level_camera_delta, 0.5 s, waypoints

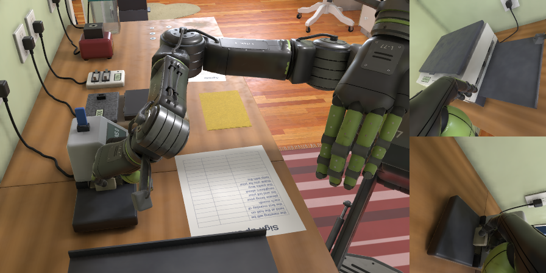R -160 516 582, 6 89 44, -99 0 13, 51, tips 15 2 124, 14 92 124, 6 44 74, -10 40 66, -21 39 60. L 175 301 407, 0 100 -1, 60 1 80, 96, tips 15 12 123, 21 -106 124, 4 -106 125, -13 -107 122, -28 -104 102. Camera 577, -1 57 82, 100 1 0

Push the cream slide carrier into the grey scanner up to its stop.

R502495492500500500516t501488499i499515499m500500500r500500499l500501499 L500500499500500500500
